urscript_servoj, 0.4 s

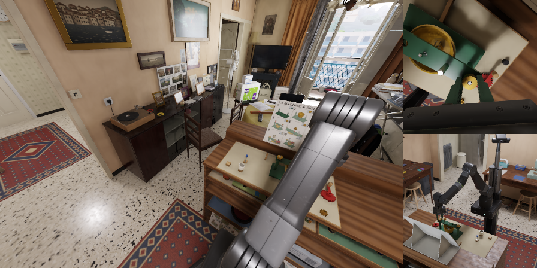R joints 12 47 64 0 69 130, 636 -188 134, 0 0 -100, 62 -78 0, 27. Torso joints 513. Base. Camera -94 49 687, 68 47 -57, 57 -82 0
servoj([0.2050, 0.8272, 1.1139, -0.0057, 1.1997, 2.2675])
rq_move(193)
set_torso([0.513])
set_base([0.000, 0.000, 0.0000])

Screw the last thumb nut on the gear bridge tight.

servoj([0.2057, 0.8266, 1.1109, -0.0016, 1.2027, 2.8604])
rq_move(158)
set_base([0.000, 0.000, 0.0003])
